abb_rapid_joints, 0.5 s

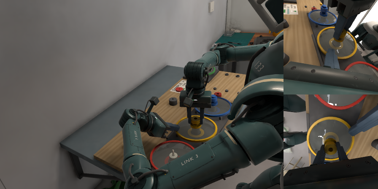R joints 76 17 -81 116 -101 100 166, 327 -6 940, 0 -1 -100, 93 36 0, 33. L joints 54 39 -65 93 -60 76 -80, 385 49 922, -42 -74 -52, -87 50 -1, 0. Torso joints 397. Base. Camera 17 674 1478, 56 -68 -48, -81 -58 -12
T_ROB_R: MoveAbsJ [75.6,16.9,-81.3,115.6,-100.5,100.4,165.7], vmax, fine, tool0;
T_ROB_R: g_MoveTo 32.7;
T_ROB_L: MoveAbsJ [54.0,39.4,-65.4,93.0,-59.8,75.8,-80.1], vmax, fine, tool0;
T_ROB_L: g_MoveTo 0.0;
Set_torso [397.2];
Set_base [0.0,0.0,0.0];

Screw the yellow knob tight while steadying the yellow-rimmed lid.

T_ROB_R: MoveAbsJ [76.1,16.9,-81.7,115.4,-100.5,100.0,159.3], vmax, fine, tool0;
T_ROB_R: g_MoveTo 45.7;
T_ROB_L: MoveAbsJ [53.8,39.2,-66.4,92.6,-61.4,75.7,-79.8], vmax, fine, tool0;
Set_torso [396.3];
Set_base [-0.1,0.0,0.0];
